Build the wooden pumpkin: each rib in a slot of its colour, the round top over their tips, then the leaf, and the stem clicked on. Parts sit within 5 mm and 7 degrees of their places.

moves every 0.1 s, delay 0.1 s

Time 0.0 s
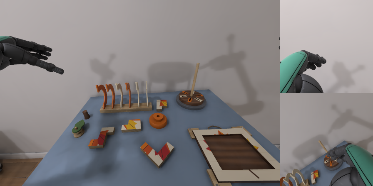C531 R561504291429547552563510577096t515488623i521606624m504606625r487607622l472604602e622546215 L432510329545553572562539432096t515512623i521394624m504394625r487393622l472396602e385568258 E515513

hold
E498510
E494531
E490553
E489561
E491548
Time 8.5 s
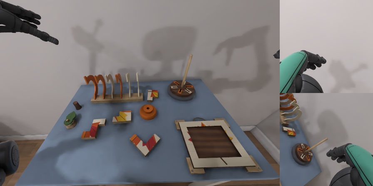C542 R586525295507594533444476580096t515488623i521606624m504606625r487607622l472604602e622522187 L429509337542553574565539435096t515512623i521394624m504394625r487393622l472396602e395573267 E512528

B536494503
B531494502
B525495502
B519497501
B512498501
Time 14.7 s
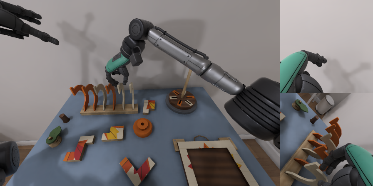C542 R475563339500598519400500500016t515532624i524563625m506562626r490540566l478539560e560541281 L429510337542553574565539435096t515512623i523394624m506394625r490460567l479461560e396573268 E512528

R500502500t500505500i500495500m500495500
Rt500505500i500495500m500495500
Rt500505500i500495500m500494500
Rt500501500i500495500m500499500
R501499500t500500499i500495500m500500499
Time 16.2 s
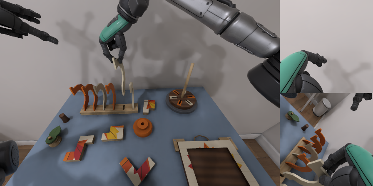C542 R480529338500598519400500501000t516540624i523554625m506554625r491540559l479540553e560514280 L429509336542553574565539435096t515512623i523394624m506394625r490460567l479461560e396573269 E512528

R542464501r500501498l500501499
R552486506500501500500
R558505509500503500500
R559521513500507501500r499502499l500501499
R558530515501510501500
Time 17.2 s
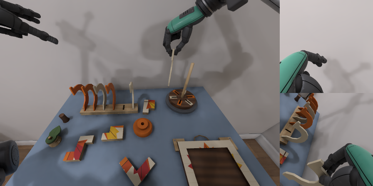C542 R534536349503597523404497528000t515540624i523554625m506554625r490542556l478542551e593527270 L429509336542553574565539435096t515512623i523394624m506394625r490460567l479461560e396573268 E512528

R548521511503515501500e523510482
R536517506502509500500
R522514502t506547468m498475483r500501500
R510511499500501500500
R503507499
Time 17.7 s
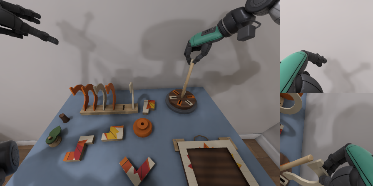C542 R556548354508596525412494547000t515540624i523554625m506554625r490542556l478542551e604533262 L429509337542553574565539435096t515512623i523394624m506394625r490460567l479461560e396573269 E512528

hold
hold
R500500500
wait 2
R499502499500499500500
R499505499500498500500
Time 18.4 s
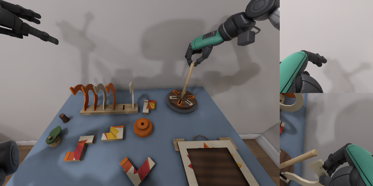C542 R557551354508596525412494548000t515540624i523554625m506554625r490543556l478541551e604534261 L429509336542553574565539435096t515512623i523394624m506394625r490460567l479461560e396573268 E512528

R499508499500498500500
R499509499500498500500
R499508499
R500506499
R500504499
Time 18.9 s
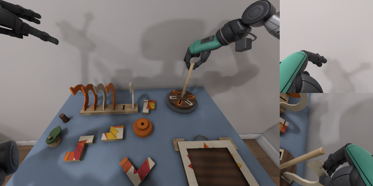C542 R556555354507596526411494545000t515540624i523554625m506554625r490543556l478541551e605536261 L429509336542553574565539435096t515512623i523394624m506394625r490460567l479461560e396573268 E512528

R500502500t505546468
hold
R500500500
hold
hold
R500503500
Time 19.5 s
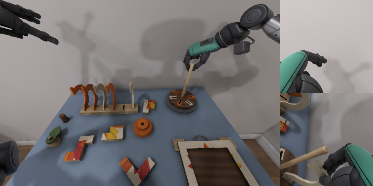C542 R556556354507596526411494545000t515540624i523554625m506554625r490543556l478541551e605537260 L429509336542553574565539435096t515512623i523394624m506394625r490460567l479461560e396573268 E512528

R500506500
R500508499
R500508499t503537479i496481490m498480488
Rt500514495i499493497m500493496
Rt500499500i500501500m499500500
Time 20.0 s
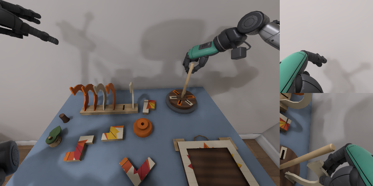C542 R556560354507596526411494545000t515539624i524555625m507554625r490543556l478541551e605539260 L429509336542553574565539435096t515512623i523394624m506394625r490460567l479461560e396573268 E512528

Ri499501500m499501500
Rt500499500i499502500m499501500
Rt500499500i499502500m500502500
Rt500495500i500505500m500506500r500499501l500499501
R500496500t500492500i500507500m500508500r500500503l501498503
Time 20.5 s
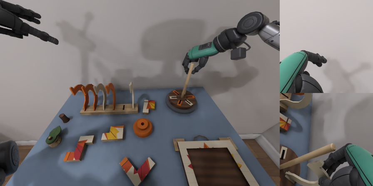C542 R556560354507596526411494545008t515535624i523559625m506558626r490543556l478541551e605539260 L429509336542553574565539435096t515512623i523394624m506394625r490460567l479461560e396573268 E512528

R499490500t500494500i501505500m500506500r500499504l501498505
R497479499500499500500
R493470497499497500500r500497504
R479462494499494499500r500498504l500500502e489480511
R462461491499492499500e483477516
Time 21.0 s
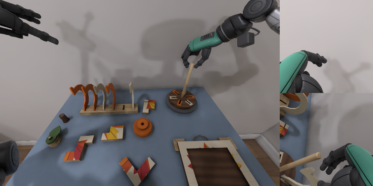C542 R552547353506597525409495541019t515530624i524564625m506564626r490540563l479539556e602533263 L429509337542553574565539435096t515512623i523394624m506394625r490460567l479461560e396573268 E512528

R448469491498491499500r500500502l500500502
R438481493498491500500r500500502
R434492495498491500500l500500502
R433501496499491499500e464493520
R432508497499491499500e462495518
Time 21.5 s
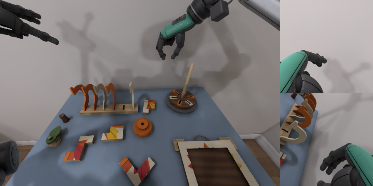C542 R519539349503597522403498525019t515530624i524564625m506564626r490540566l478539559e586527274 L429510337542553574565539435096t515512623i523394624m506394625r490460567l479461560e396573268 E512528

R432512497499491500500e459499517
R434518496499491500500e458503515
R435519494499492500500e457503511
R437520490499492500500e457504508
R439520486499492500500e460497505
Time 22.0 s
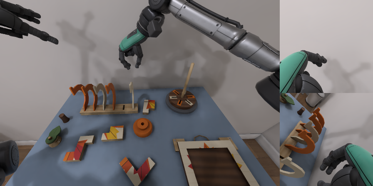C542 R487547347501598520401499511019t515530624i524564625m506564626r490540566l478539560e567527281 L429509337542553574565539435096t515512623i523394624m506394625r490460567l479461560e396573268 E512528

R447520483500493500500e471490502
R459516483500494500500e480486500
R475512487e489490499
R488507492e497495499
R497502496
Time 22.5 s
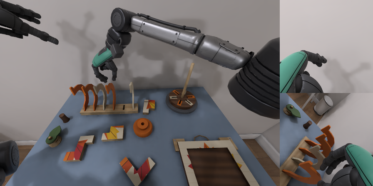C542 R464556339500598519400500500019t515530624i524564625m506564626r490540566l478539560e552523282 L429510337542553574565539435096t515512623i523394624m506394625r490460567l479461560e396573268 E512528

R500501498
R501500500500500500500
hold
R500501500
R500506499e500498501
R500512499e502497500
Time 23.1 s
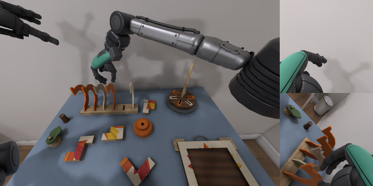C542 R464557339500598519400500500019t515530624i524564625m506564626r490540566l478539560e552522282 L429510337542553574565539435096t515512623i523394624m506394625r490460567l479461560e396573268 E512528

R501515500e502500501
R500514500t500503500i500497500m500497500
R500510499t500505500i500495500m500494500
R500504500i500495500
Rt500504500i500495500m500494500
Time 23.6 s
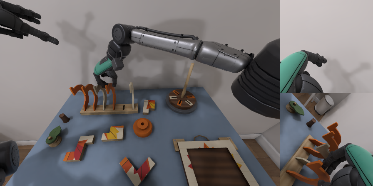C542 R463563339500598519400500500014t515532624i524561626m506561626r490540566l478539560e554523282 L429509337542553574565539435096t515512623i523394624m506394625r490460567l479461560e396573268 E512528

Rt500504500i500495500m500494500
R500500499t500504500i500494500m500494500
Rt500504500i500494500m500495499
R500499500t501510497i499495498m500495497
R500496500t504531485i496487493m499487491r500501498l501500498
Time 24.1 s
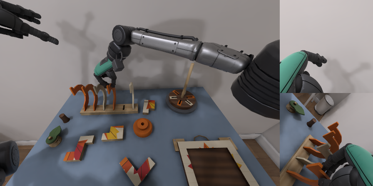C542 R463564339500598519400500500003t515535625i524553626m506553626r490540566l478539560e554523282 L429509337542553574565539435096t515512623i523394624m506394625r490460567l479461560e396573268 E512528

R500488499t507546470i494479487m498479485r500500497
R500481497t508547467i494475486m499476484r500500497l501501497
R500479488500503500500i494474485m499475484r500500497
R502481477501508500500r500500497l501500498
R511483463501514500500i494473485m498475483r500500497l500500498e534471491
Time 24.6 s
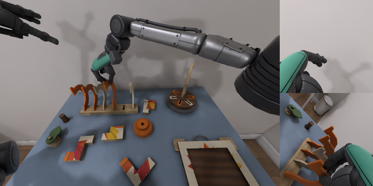C542 R463556335501598519400500504000t516540623i524554625m506554625r490540562l479540556e557518281 L429509337542553574565539435096t515512623i523394624m506394625r490460567l479461560e396573268 E512528

R522484453501520500500t507545469r500500497l500500498
R537486452501523501500
R549489458501524501500r500501497l500501498e552467470
R559492468500523500500e553474465
R564494477500522500500e551484463
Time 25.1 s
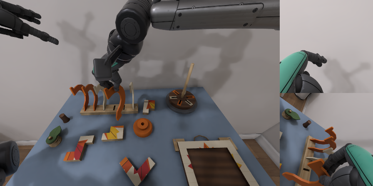C542 R481549312507598521409498541000t516540623i523555625m506554625r490541558l479541553e584500267 L429509337542553574565539435096t515512623i523394624m506394625r490460567l479461560e396573269 E512528

R567495487500522500500r499501499l500501498e549494462
R568497495500522499500e545502463
R569498503500521499500e540507463
R568498510501520499500r500502499e535509464
R567499517500520499500e528513470
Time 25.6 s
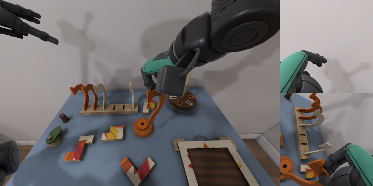C542 R518547308514597518431496573000t516540623i523555625m506554625r490542556l478542551e608501246 L429509336542553574565539435096t515512623i523394624m506394625r490460567l479461560e396573268 E512528

R566499524500521498500e521512476
R563501531500522498500e514510484
R559501537501522498500e506506493
R553501544501522498500e498502505
R546502548501523498500e491499516
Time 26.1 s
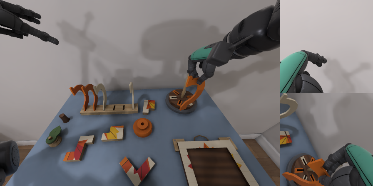C542 R548547321520597513460496592000t516540623i523555625m506554625r490543556l478542551e614505239 L429509336542553574565539435096t515512623i523394624m506394625r490460567l479461560e396573269 E512528

R533506545501521498500e486498523
R521510536501518498500e484496523
R510509523501513498500e488498517
R504506511501507498500
R501503503501503499500
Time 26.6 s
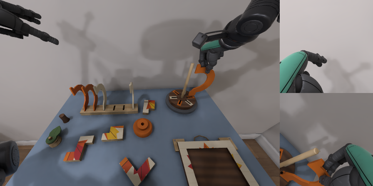C542 R564551341525597506495495600000t516540623i523555625m506554625r490543556l478542551e608505249 L429510337542553574565539435096t515512623i523394624m506394625r490460567l479461560e396573268 E512528

hold
hold
R499503500500499500500
R498506500500498500500t506544470
R498507500500497500500
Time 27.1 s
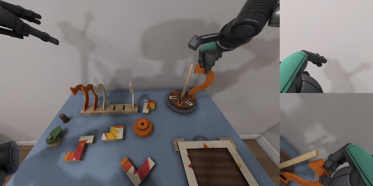C542 R563553342525597506495495600000t516540623i523555625m506554625r490543556l478542551e608506249 L429510337542553574565539435096t515512623i523394624m506394625r490460567l479461560e396573268 E512528

R498508500
R499508500500499500500
R499507500
hold
hold
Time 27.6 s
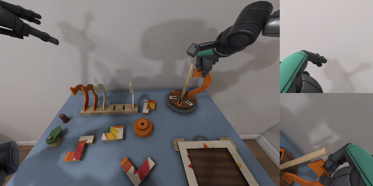C542 R563556342525597507493495600000t515540623i523554625m506554625r490543556l478542551e608507250 L429510337542553574565539435096t515512623i523394624m506394625r490460567l479461560e396573268 E512528

hold
hold
R501503499
R501506498501500501500
R502509498502500501500
R502509498502500501500t503535481i495479490m498480488
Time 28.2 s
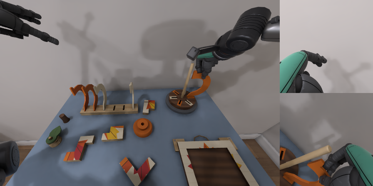C542 R563559341524597508493493600000t515540623i523554625m506554625r490543556l478542551e610508249 L429510337542553574565539435096t515512623i523394624m506394625r490460567l479461560e396573268 E512528

Rt501513495i499493497m499493496
Rt500499500i499501500m499500500
Ri499502500m500501500
Rt500499500i499502500m500502500
Rt500499500i499502500m500502500
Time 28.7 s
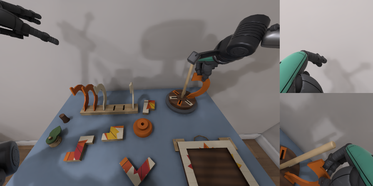C542 R563560341524597509493492599004t515537624i524557626m506555626r490543556l478542551e610509248 L429510337542553574565539435096t515512623i523394624m506394625r490460567l479461560e396573268 E512528

R500499500t500495500i499505500m500506500r500499501l500499501
R500496500t500492500i500507499m500508499r500499502
R500490500t500494500i501505499r500498506l500499504
R499479500i501502500m500503500r500499504e497490498
R497469500r500499507l501499506e495486498
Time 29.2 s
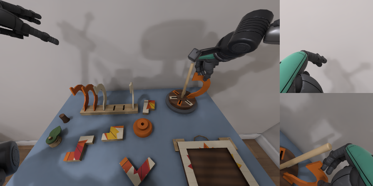C542 R563556341524597509493492599019t515530624i524564625m506564625r490541561l478540554e610507248 L429509337542553574565539435096t515512623i523394624m506394625r490460567l479461560e396573268 E512528

R489459502500496500500e492485501
R478456503499489500500r500499503l501499504e490486504
R462463504498478501500r500500502e488490509
R449475503498469501500r500500501e487497514
R440489501498464501500e486504519
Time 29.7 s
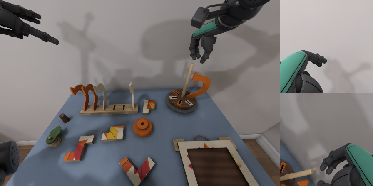C542 R547537343520597514464494593019t515530624i524563625m506564625r490540566l479539559e604501252 L429509337542553574565539435096t515512623i523394624m506394625r490460567l479461560e396573269 E512528

R435502498497461501500e483509524
R433510496497461501500e479510526
R434516494498463500500
R435521493498465500500
R436524493498466500500
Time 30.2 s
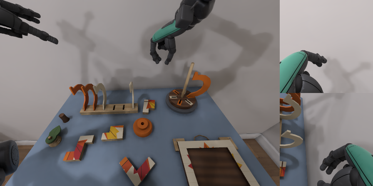C542 R515540341510598519416498554019t515530624i524563625m506564625r490540566l479539559e595505263 L429509336542553574565539435096t515512623i523394624m506394625r490460567l479461560e396572269 E512528

R441527494498468500500e463522528
R448527494499471500500
R463524495500477500500
R479521497499484500500
R492512499500491500500
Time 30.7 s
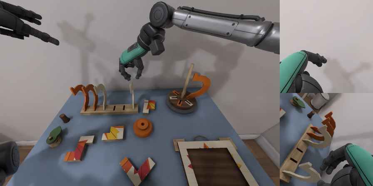C542 R489554339501598519400500506019t515530624i524563625m506564625r490540566l479539560e577517277 L430510337542553574565539435096t515512623i523394624m506394625r490460567l479461560e396573268 E512528

R498505500
hold
hold
hold
hold
R501507500499500500500 L500500500499502501500t500497501i500506501m500503500
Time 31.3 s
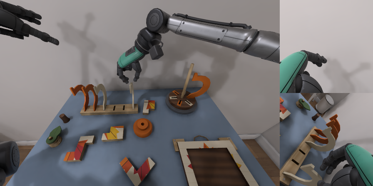C542 R487557339500598520400500500019t515530624i524563625m506564625r490540566l479539560e574520278 L429510337542553574565539435096t515512623i523394624m506394625r490460567l479461560e396573268 E512528

R500513500 L499501500497506502500t500492501i500511501m500508500
R500516500 L498505502494513505500t500488501i500514500m500512500
R500514499t500501501i500497500m501497500 L498510503491521508500t500488500i501512500m500512500
R500509499t500503501i500495500m501495500 L497515503489528512500t500489500i501512500m500512500
R500504500t500504500i500495500m500495500 L497520504489532515500t500488500i500513500m500512500
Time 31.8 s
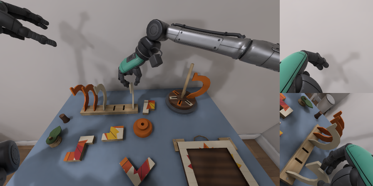C542 R487563339500598519400500500017t515530624i524562625m506563625r490540566l479539560e575524279 L429514337553564556543537417073t515498624i524412625m506408625r490460567l479461560e395572269 E512528

R500501500t500506500i500495500m500494500 L497523505490535517500t500486500i500512500m500512500
Rt500505500i500495500m500494500 L498526505492536519500t500488500i500512500m500512500
Rt500505500i500494500m500494500 L499527504496536520500t500490500i500512500m500512500
Rt500505500i500494500m500494500 L500528504498536521500t500491500i500507500m500512500e487481500
R501498500t501511496i499495498m499495497e500496500 L500528503501536521500t500490500i500505500m500510500e487479499
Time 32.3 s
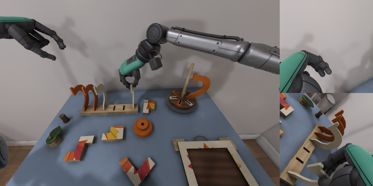C542 R487564339500598519400500500003t515536625i524554626m507554626r490540566l479539560e575524279 L428528338547588510471526408036t515480624i524432625m506428625r490460567l479461560e390564270 E512528

R500496500t503531485i496487493m498487491r500500497l500500498 L500529503504536520500t500491500i500503500m500505500e486477497
R500488500t507546470i494479487m498479485 L501529502507536519500t500496500m500503500e491481499
R501482499500502500500t508548466i494475485m500477484r500500497l501500497 L501529501509535518500t500497499i500503499m500503499r500500499e492483499
R505481500500508500500t508547467i494474485m501476484r500500497 L501528500512535517500t501487496i499507498m500508497r500500498l500500498e495489500
R510486499501516500500t507546468i494473485r500500497l501501497 L501528499513535515500t500496499i500502500m500502499r500500499l501500500e495491498
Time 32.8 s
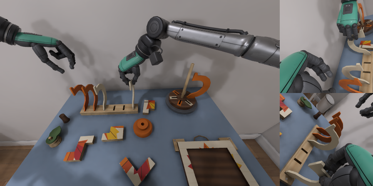C542 R488559339500598519400500502000t516540624i523554625m505553625r490540563l479539557e575521278 L428543338517599498418513444020t515471624i524436625m506436625r490460566l479461560e386555269 E512528

R520488498501527500500r500500497 L501524499514532512500t501491498i499504499m500503499r500499498l500500498e497495497
R530488495501536500500r500500497l500500498 L500518499513527509500t499507502i500496501m501496502r500500501l500500501e499500498
R539489492502540500500r500501497l500500498 L501512498509519506500e499501498
R543491490502541500500 L501507498505511503500t499507502e498499497
R545491490502542500500 L500502499503505501500m500499500e498498497
